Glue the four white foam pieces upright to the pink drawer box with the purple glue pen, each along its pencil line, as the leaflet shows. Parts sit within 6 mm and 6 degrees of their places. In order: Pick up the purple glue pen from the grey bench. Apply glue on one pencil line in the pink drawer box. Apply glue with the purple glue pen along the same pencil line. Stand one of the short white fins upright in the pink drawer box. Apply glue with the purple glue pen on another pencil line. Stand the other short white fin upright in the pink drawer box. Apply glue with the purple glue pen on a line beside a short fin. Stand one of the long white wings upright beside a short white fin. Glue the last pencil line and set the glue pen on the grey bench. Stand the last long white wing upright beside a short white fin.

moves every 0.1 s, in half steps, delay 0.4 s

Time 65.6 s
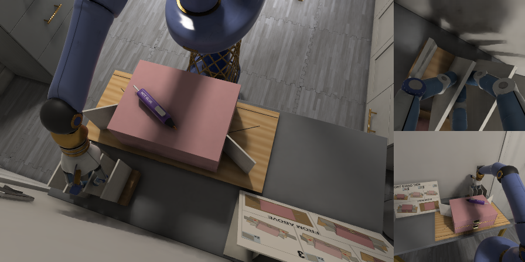C569 R423668281488593466406500533007t500488647i511507647m491506648e460589375

Rt500518490i480488484m521488485
Rt500524485i474484476m528484478
Rm526485478
R500496500
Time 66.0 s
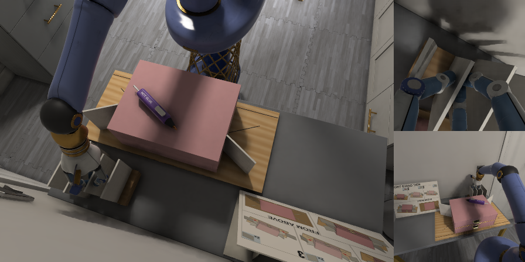C569 R423668280488593466406500533005t500486647i506504647m491505647e460589375

R500476500
R500454502
R503434507500498500500
R506420511500494500500
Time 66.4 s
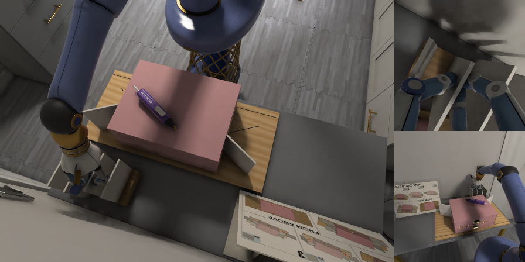C569 R423668280488593466406500533000t500489646i504503646m494503645e460589375

R514402525500486498500
R517388542500478498500
R512382557500470498500
R502388567502464498500
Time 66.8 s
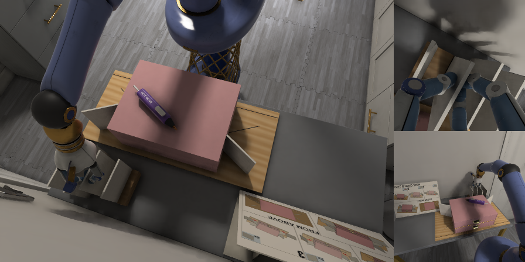C569 R423655282488593465405500531000t500489646i504503646m494503645e461583378

R492416588502462498500e480444578
R487448607503462496500e479442592
R485474625503464496500e488442597
R486490632503466496500
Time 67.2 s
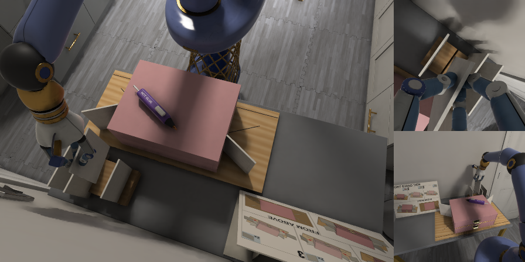C569 R426633291495593464401500514000t500489646i504503646m494503645e461568390

R486498636503466496500
R484504635503466496500
R486518632503464496500
R490536622503464496500
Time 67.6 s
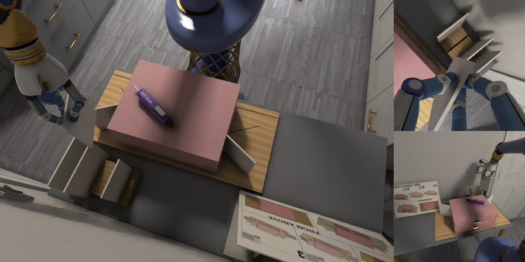C569 R424624315505593464401500487000t500489646i504503646m494503645e459555411

R494568603503464496500
R500598579502464498500
R504616558502466498500
R509618542502470498500
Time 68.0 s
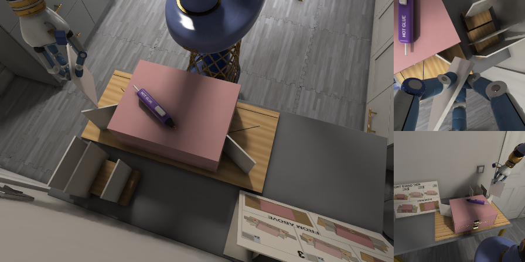C569 R421626343515593467407501463000t500489646i504503646m494503645e462548427

R511604526502478498500
R514584513502486500500e458528494
R518562503502492500500
R516540499
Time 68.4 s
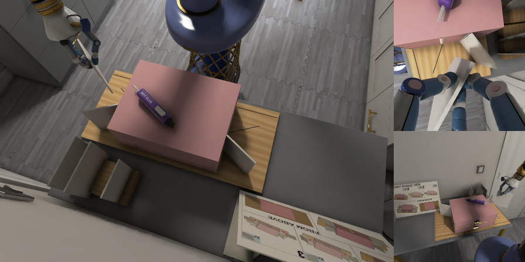C569 R422651360525593473421503438000t500489646i504503646m494503645e454552429

R511520498
hold
hold
hold
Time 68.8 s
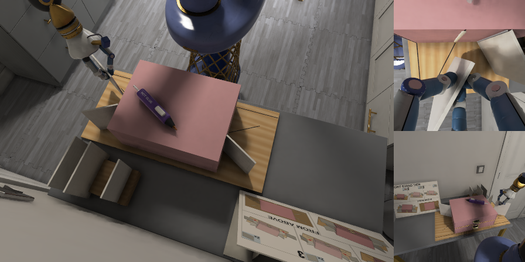C569 R425664361527593476426504433000t500489646i504503646m494503645e447557427

R509504496500496502500
R520508491498492502500
R525512488498490502500
R525512488498490502500
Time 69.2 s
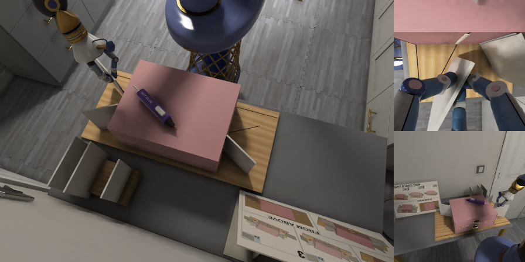C569 R425666361527593476426504433000t500489646i504503646m494503645e447557427

R522510490498492502500
R519506493
R515504497500498500500
R511502496
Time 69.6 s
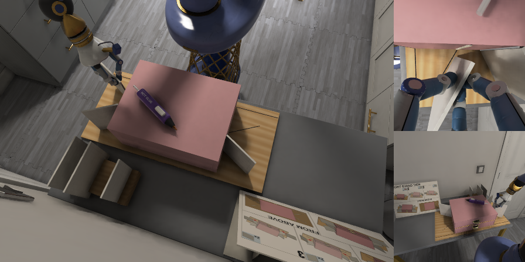C569 R431669358527593476431501428000t500489646i504503646m494503645e447557426

R507502497
hold
hold
hold
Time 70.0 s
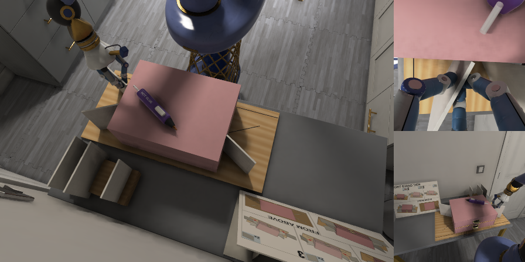C569 R433669358527593476432501427000t500489646i504503646m494503645e447557425

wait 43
R500500500
R496500501
R494500501
hold
hold
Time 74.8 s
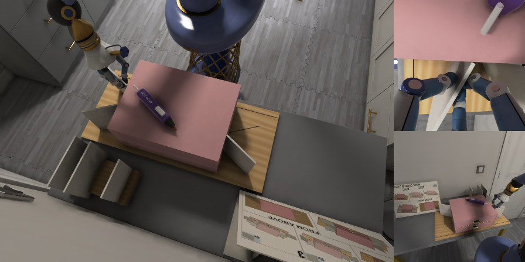C569 R433669358527593476432501427000t500489646i504504646m494503645e447557425

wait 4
Rt500512494i486492490m514492491
R496498501t500501500i499500500m501500500
Rt500499500i501500500m499500500
R496494501t500499499i501500499m499500499
R496480501t500499499i501500499m499500499
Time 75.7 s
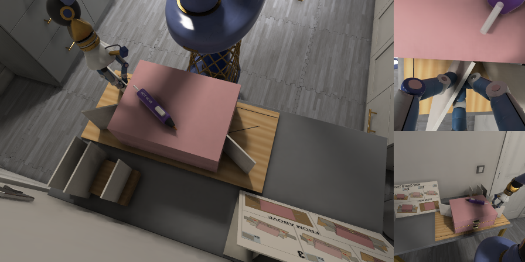C569 R433669358527593476432501426000t500488646i505503646m494503645e447557425

R494462501t500499499i501501499m498501499
R494448501t500492499i510506500m491505500
R496442499496498499500t500485499i515509500m486508501
R513448486489494494500t500481500i518510501m483510502
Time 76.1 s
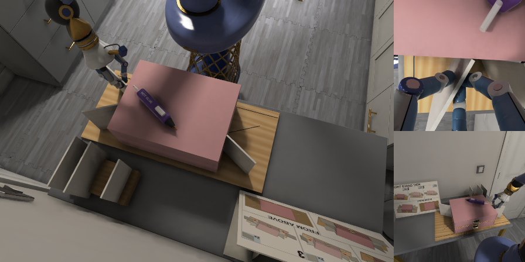C569 R432667358527593476432501427005t500485647i507504646m492504645e448556426

R533458474478486488500i516509501m485509502
R557462455462480483500t500495501m490506501
R574462442451476479500
R578466439445476480500t500501500e450528540
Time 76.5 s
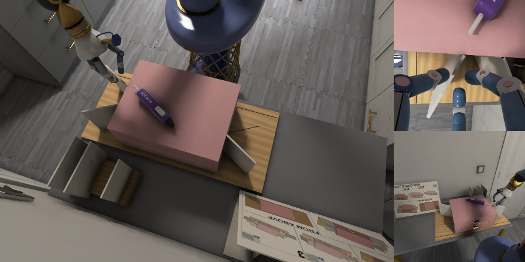C569 R433656357529592473433499425035t500470646i520512646m480511646e453553429

R576476441442476481500
R568490451448482484500
R557502464456486486500
R543508475467492490500
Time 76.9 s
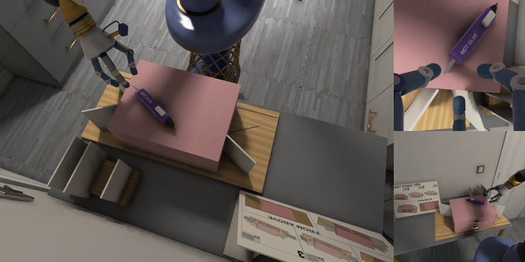C569 R447648345545575452445481418053t500465647i530518647m470517647e448555435

R528510483477496494500
R514506492486498497500
R504502499
R502500500
